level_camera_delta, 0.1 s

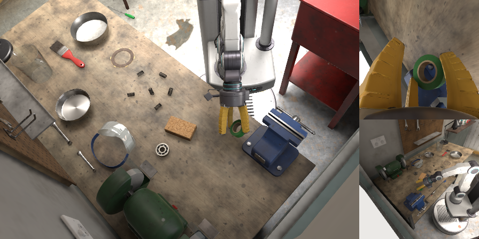R 41 1050 456, -4 66 -75, -14 74 66, 69. Camera 1129, -13 89 44, 99 14 0

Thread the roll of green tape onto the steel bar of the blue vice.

R508501511501511486485
